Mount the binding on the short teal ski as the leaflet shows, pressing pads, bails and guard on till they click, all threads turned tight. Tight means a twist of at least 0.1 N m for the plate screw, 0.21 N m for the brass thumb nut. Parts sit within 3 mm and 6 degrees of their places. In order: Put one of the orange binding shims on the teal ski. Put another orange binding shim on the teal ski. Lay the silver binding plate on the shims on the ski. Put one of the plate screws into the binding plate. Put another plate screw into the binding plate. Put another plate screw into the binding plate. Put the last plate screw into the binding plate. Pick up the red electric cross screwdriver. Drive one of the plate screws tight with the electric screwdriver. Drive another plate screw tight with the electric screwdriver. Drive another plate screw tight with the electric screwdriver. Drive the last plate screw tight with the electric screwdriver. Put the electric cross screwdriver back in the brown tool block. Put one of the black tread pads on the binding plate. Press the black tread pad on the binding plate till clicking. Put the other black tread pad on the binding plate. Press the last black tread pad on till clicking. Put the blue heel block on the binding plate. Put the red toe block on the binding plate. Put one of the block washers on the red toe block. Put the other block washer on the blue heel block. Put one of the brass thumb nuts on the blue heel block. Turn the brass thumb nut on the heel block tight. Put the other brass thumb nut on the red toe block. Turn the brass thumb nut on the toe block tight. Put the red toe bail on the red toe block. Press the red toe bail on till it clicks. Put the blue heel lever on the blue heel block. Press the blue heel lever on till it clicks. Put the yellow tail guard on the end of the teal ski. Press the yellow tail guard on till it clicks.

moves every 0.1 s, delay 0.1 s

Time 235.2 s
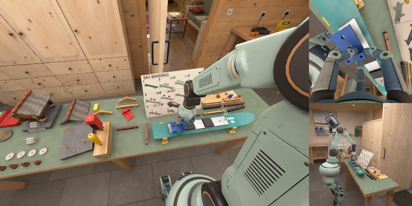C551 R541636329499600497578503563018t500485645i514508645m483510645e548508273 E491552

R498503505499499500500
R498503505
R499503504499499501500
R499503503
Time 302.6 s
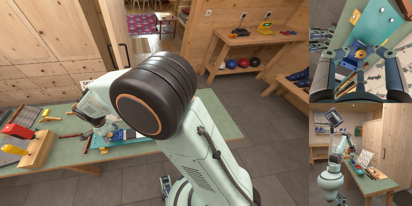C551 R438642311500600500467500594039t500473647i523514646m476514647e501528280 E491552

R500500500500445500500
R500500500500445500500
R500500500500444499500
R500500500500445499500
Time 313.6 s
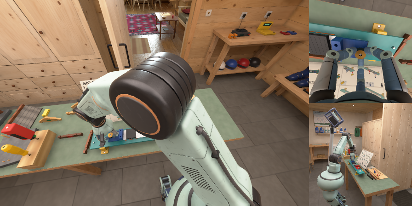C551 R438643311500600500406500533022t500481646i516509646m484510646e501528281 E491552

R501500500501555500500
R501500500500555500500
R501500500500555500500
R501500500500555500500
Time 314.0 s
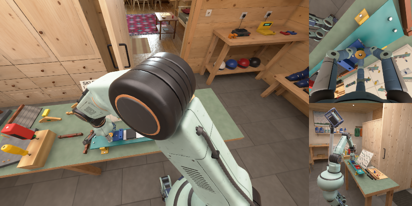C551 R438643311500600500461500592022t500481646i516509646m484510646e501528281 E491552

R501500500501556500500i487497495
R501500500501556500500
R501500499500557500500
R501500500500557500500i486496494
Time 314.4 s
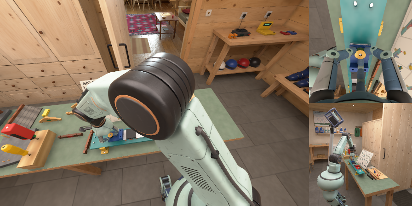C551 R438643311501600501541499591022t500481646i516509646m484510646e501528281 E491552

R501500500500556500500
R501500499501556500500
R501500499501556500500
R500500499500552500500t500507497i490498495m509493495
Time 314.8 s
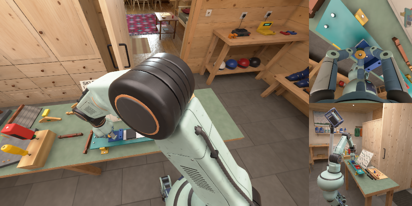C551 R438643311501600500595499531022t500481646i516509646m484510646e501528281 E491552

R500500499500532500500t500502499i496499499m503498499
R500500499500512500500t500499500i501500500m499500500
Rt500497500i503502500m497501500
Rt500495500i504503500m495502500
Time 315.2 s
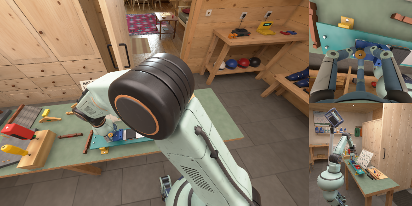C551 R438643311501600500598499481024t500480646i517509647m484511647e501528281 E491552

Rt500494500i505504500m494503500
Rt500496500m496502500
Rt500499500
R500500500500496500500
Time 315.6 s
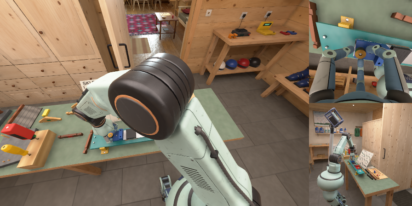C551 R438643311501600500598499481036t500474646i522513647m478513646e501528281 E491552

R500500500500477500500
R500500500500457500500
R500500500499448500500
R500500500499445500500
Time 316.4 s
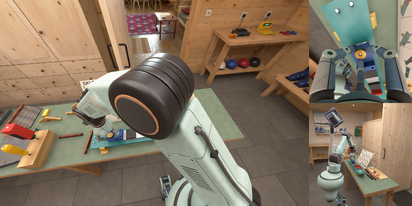C551 R438643311501600500558500582037t500474646i523513647m478513646e501528281 E491552

R500500500500443500500
R500500500499444500500
R500500500499445500500
R500500500499445500500
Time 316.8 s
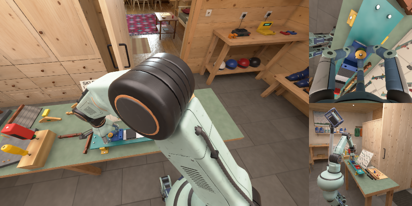C551 R438643311501600500478500598037t500474646i523513647m478513646e501528281 E491552

R500500500499444500500
R500500500500445500500
R500500500500445500500
R500500500499444500500
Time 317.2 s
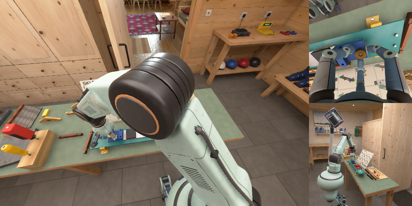C551 R438643311500600500414500551037t500474646i523513647m478513646e501528281 E491552

R500500500499444500500
R500500501500444500500
R500500500500445500500
R500500500500444500500
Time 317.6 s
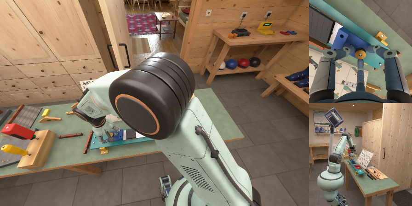C551 R438643311500600500404500470037t500474646i523513647m478513646e501528281 E491552

R500500500500444500500
R500500500500444500500
R500500500499445500500
R500500500499444499500
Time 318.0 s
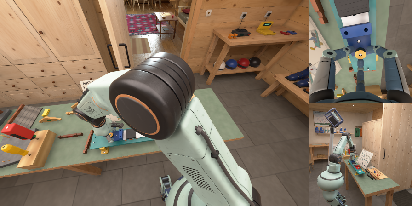C551 R438643311500600500458500409037t500474646i523513647m478513646e501528281 E491552

R500500500500444500500
R500500500500444500500t500504500i496497500m504497500
R500500500500445500500
R500500500500449500500t500504500i496497500
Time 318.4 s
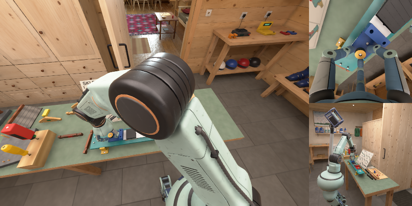C551 R438643311501600500538500408035t500475646i522513647m478513646e501528281 E491552

R500500500500468500500t500504500i495498500m504498500
R500500500500488500500t500504500i495498500m504498500
Rt500504500i495498500m502499500
Rt500501500i499499500
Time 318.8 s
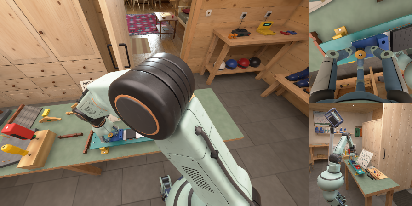C551 R438643311501600500578500437025t500480647i517510647m482510647e501528281 E491552

Rt500504498i494496497m506497497
Rt500508496i490494494m511494494
R500500500500503500500t500507497i491495495m510495495
R500499500500522500500m509495496
R500499500500543500500
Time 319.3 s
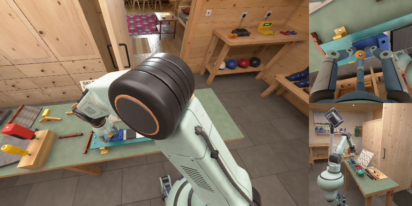C551 R438643311501600500574500433023t500481646i516509646m483510646e501528281 E491552

R500499500500554500500
R500499500500555500500t500507497i490495495m509494496
R500499500501555500500t500508496i489494494m511494495
R500499500501556500500t500509496i487494494m512493494
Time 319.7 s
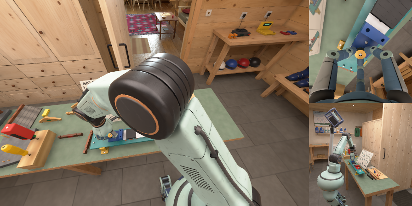C551 R438643311501600500505500400022t500481646i516509646m483509646e501528281 E491552

R500499500500555500500
R501499500500556500500
R501499500500555500500
R500499499500556500500
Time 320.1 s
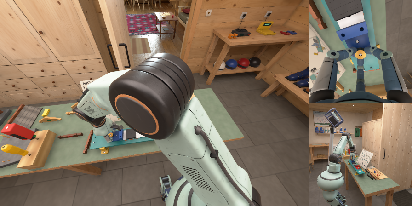C551 R438643311501600500430500429022t500481646i516509646m483509646e501528281 E491552

R500499499500555500500
R500499500501555500500
R501499500501555500500
R501499499500556500500
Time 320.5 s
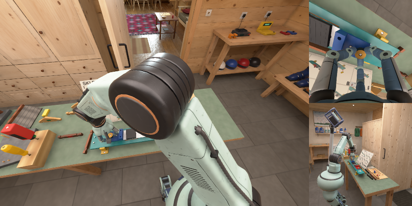C551 R438643311500600500400500503022t500481646i516509646m483509646e501528281 E491552

R500499499500556500500
R500499500500556500500
R500499500500556500500
R500499499501555500500
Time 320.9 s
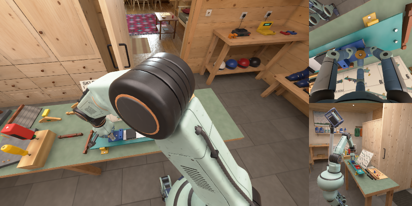C551 R438643311500600500435500576022t500481646i516509646m483509646e501528281 E491552

R500499499501556500500
R500499500500555500500
R500499500500555500500
R500499500501556500500
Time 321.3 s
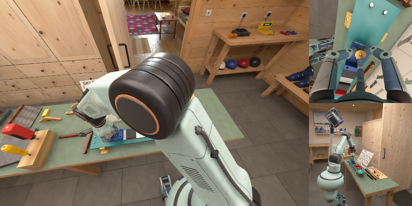C551 R438643311500600500511500599022t500481646i516509647m483509646e501528281 E491552

R500499499501556500500
R500499499501556500500
R500500500500556500500
R500500500500556500500
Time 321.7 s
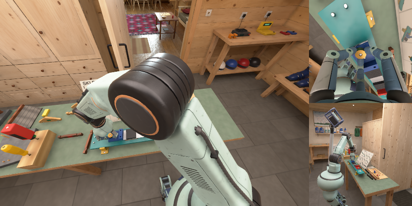C551 R438643311501600500581499559022t500481646i516509647m484510646e501528281 E491552

R500499500501555500500
R500499500501551500500t500507497i490495495m508494496
R500499500500533500500t500502499i497498499m503498499
R501499500500513500500t500499500i501501500m499501500
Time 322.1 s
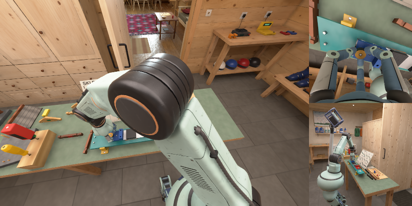C551 R438643311501600500599499487022t500481646i516509647m483509646e501529281 E491552

Rt500497500i503502500m497502500
R500500500t500495500i504503500m496503500
Rt500494500i506504500m495503500
Rt500496500i504502500
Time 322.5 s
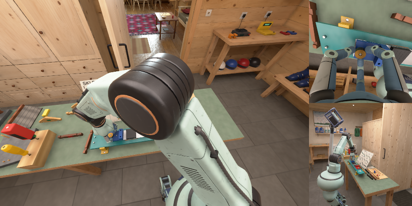C551 R438643311501600500598499482031t500476646i520511647m480512647e501528281 E491552

Rm498501500
R500500499500496500500
R500500500500476500500
R500500500499455500500
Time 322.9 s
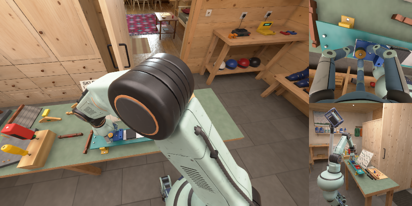C551 R438643311501600500599499488037t500473646i523513647m477513647e501528281 E491552

R500500500499444500500
R500500500499443500500
R500500500499442500500
R500500500499441500500
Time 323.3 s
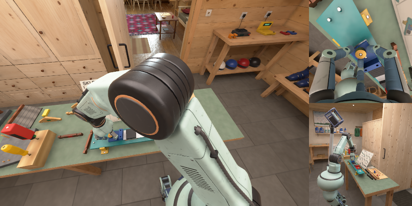C551 R438643311501600500577500564037t500473646i523513647m477513647e501528281 E491552

R500500500500441500500
R500500500500442500500
R500500500499442500500
R500500500499442500500
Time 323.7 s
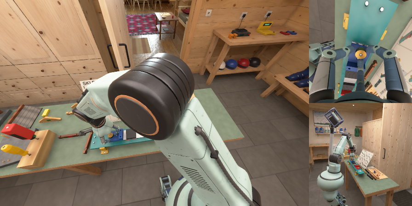C551 R438643311501600500500500600037t500473646i523513647m477513647e501528281 E491552

R500500500499442500500
R500500500499441500500
R500500500500443500500
R500500500500442500500
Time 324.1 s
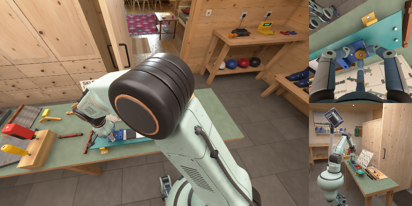C551 R438643311500600500424501565037t500473646i523513647m477513647e501528281 E491552

R500500500499442500500
R500500500499442500500
R500500501500442500500
R500500500500442500500
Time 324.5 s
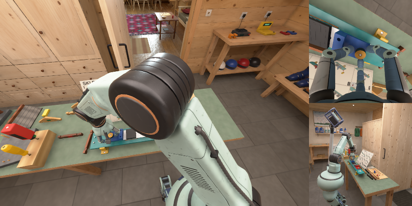C551 R438643311500600500401500484037t500473646i523513647m477513647e501528281 E491552

R500500500500441500500
R500500500500441500500
R500500500500442500500
R500500500500442499500t500504500i495497500m504497500
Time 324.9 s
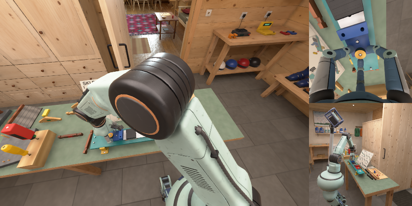C551 R438643311500600500449500414037t500473646i523513647m477513647e501528281 E491552

R500500500500442499500
R500500500499446500500t500504500i495497500m505497500
R500500500499465500500t500504500i495497500m505498500
Rt500504500i495497500m505498500
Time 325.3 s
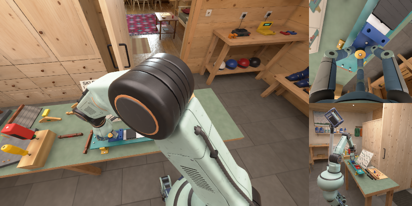C551 R438643311501600500526499403027t500478646i518510647m482510647e501529281 E491552

Rt500504501i499500500m505497500
Rt500502499i496498498m503498498
R500500500t500505497i491495495m508496495
Rt500506496i489493494m509495494
R500500500500501500500t500508496i487493493m511494494
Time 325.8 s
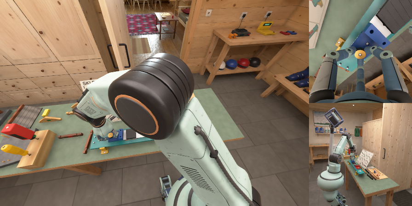C551 R438643311501600500530499405023t500480646i517509647m484509647e501529281 E491552

R500499500500510500500t500513494i482490489m517490490
R500499500500520500500t500515493i479488487m520489488
R499499501500525500500m520488488
R500499501500526500500
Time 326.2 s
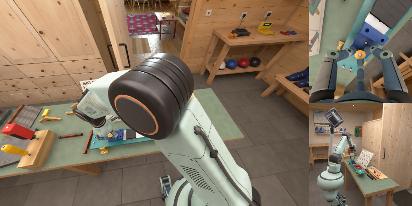C551 R438643311501600499511499401021t500481646i516508646m485509646e501529281 E491552

R500499500500526500500i478489488
R500499500500525500500t500517492i475488486m522486486
R500499500500525500500t500515493i477489487m520487488
R500499501500525500500i478490487
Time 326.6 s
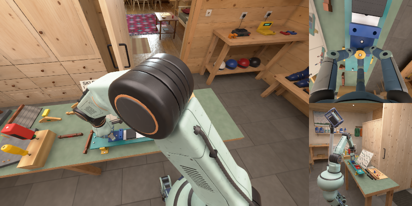C551 R438643311501600499472499404021t500481646i516508646m485509646e501529281 E491552

R500499501500526500500
R500499500501526500500t500515492i477489486m521487486
R500499500501526500500t500518491i474487484m524485484
R500499501500526500500t500516492i476488486m522486486
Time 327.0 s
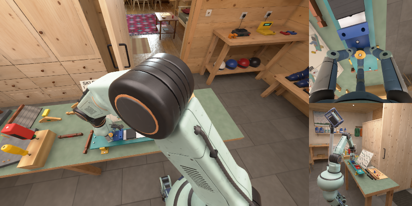C551 R438643311500600499438500421021t500481646i516508646m484509646e501529281 E491552

R500499501500526500500t500514493i478490487m520487488
R500499501500526500500t500515492i477489486m521487486
R500499500500525500500t500518491i474488484m524485484
R500499501500525500500t500520489i472486481m526484482
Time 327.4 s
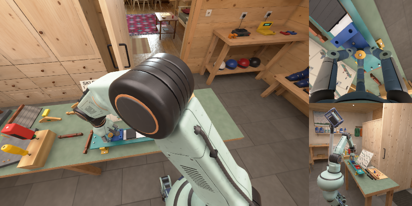C551 R438643311500600499413500451021t500481646i516509646m484509646e501529281 E491552

R500499501500526500500t500521489i471485480m527483481
R500499500500526500500t500518490i473487482m525484483
R500499500501525500500t500521489i471486480m527483481
R501499501501525500500t500518490i473488483m525485483
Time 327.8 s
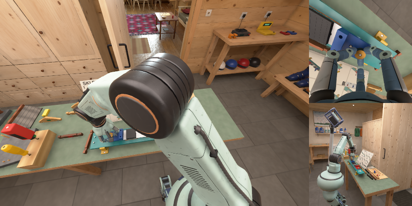C551 R438643311500600499401500487021t500481646i516508646m484509646e501529281 E491552

R501499501500526500500t500514493i478491488m520487488
R501499501500526500500t500516492i475489485m522486486
R501499500500526500500t500518490i473487482m525484483
R501499500500526500500t500521489i470486480m527483481
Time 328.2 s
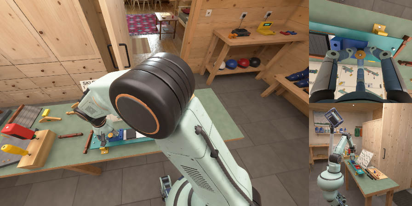C551 R438643311499600499403500525021t500482646i516509646m484509646e501528281 E491552

R501499500500526499500m527483480
R501499500500526499500
R501499500500525500500t500520489
R501499500500525500500
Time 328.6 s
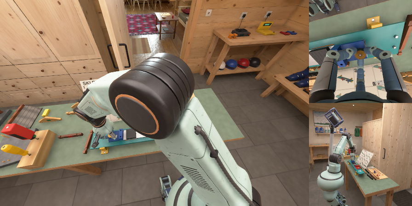C551 R438643311500600499420500560020t500482645i515509646m484509646e501528281 E491552

R501499500500525500500
R501499500500526500500
R501498500501526500500
R501498500501526500500
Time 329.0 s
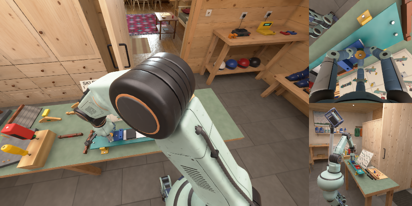C551 R438643311499600500448500585020t500482645i516508646m485510646e501528281 E491552

R501499500500526500500
R501499500500526500500
R501498500500526499500
R501498499500526500500i469488480m526481481
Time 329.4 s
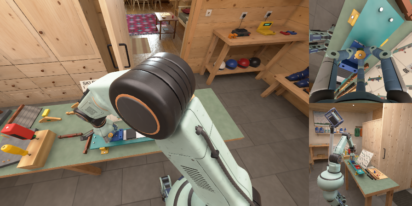C551 R438643311499600500484500599020t500482645i517508646m486511646e501528281 E491552

R501499499500526500500
R500499500500526500500i468489479m523478481
R500498499500526500500
R500498499500526500500m521477482
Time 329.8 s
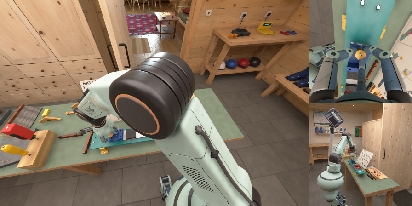C551 R438644311500600500522500598020t500482645i516508646m488512646e501528281 E491552

R500499499501526500500
R500498499501525500500i468489479m520476481
R500498500500519500500
R499499500500513500500i467491479m518473482
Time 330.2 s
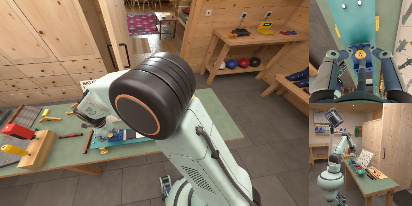C551 R438643311500600501555499584020t500482645i516507646m489513645e501528281 E491552

R500498500500510500500
R500500500500499500500m517472481
hold
Ri468492480m517471481
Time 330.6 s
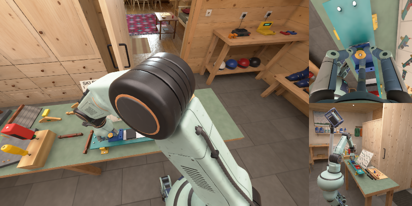C551 R438644311500600501559500581020t500481646i516508646m488513645e501528281 E491552

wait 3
Rm517470481
R500499499500505500500
R500498499500508500500
R500498499500507500500
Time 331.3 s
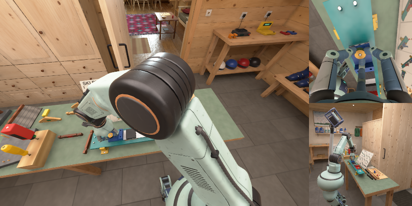C551 R438644311500600501560500580020t500481646i515509646m488512646e501528281 E491552

Rt501522488i470491481m516469480
hold
hold
R500498499t501511495i484494492m512485491
R500497499t500500501i499500500m501500500
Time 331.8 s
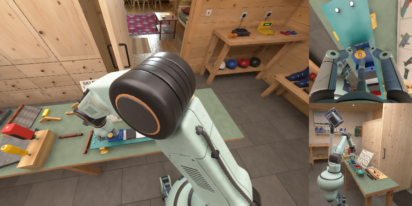C551 R438643311500600501564500577020t500481646i514509646m488512646e501528281 E491552

Rt500498500i502501500m498501500
Rt500496500i503502500m496501500
Rt500494499i505504499m492501500
Rt500495500i506504499m491500500
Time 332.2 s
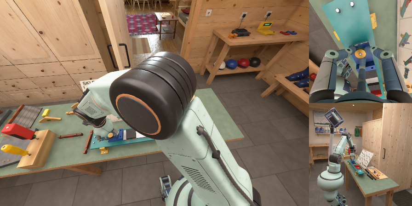C551 R438643311500600501565500576026t500478646i518510647m486514646e501528281 E491552

Rt500498500i504502500m493499500
hold
hold
R500498500
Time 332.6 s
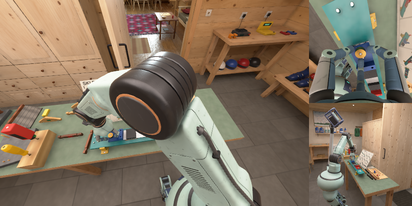C551 R438643311500600501565500576037t500474646i523513646m478513646e501528281 E491552

R500495499
R500489499
R501484500t500498500i502501500m498501500
R504483503500497500500
